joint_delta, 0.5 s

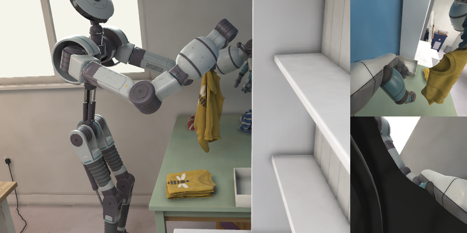R joints 81 26 -39 80 113 -103 -56, 670 -57 1291, -11 23 -97, -42 87 26, 0, tips 23 53 153, 32 70 156, 4 58 154. L joints 72 13 -19 58 76 -102 -12, 801 73 1152, -52 -35 -78, -61 79 5, 56, tips 21 -20 153, 30 -96 154, 6 -96 154. Torso joints 550. Base. Camera 970 -1756 1685, -27 90 -35, 96 26 -7

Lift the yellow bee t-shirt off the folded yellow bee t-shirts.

R536494472481529496492500t502529487i497476490m502492496 L546491421427602519462501t500500500i500500500 B500500500
